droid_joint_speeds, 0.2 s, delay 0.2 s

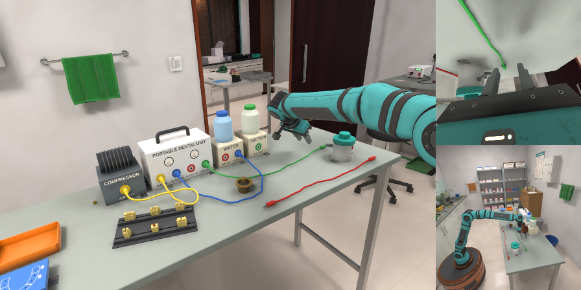R joints -7 22 80 -40 71 86, 917 -38 69, 23 -59 -78, 93 36 0, 38. Camera 37 513 496, 90 -19 -39, -24 -97 -8

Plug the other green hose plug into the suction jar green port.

[0.10, 0.11, -0.13, -0.01, 0.18, 0.22, 0.65]
